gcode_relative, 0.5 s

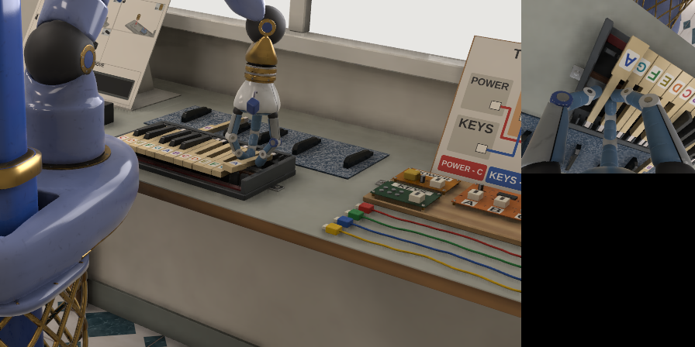R 343 -239 50, -12 2 -99, 28 96 -2, 12, tips 0 -19 146, 9 8 144, -6 8 144. Base. Camera -1140 -750 611, 89 29 -35, 33 -94 5

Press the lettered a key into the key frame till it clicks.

G91 G1 X-3.5 Y-2.2 Z17.3 A-0.8 B0.1 C0.5 S22.4
M100 (thumb) 0.0 -1.6 0.1
M100 (index) 5.9 1.9 1.5
M100 (middle) -8.7 2.7 1.4
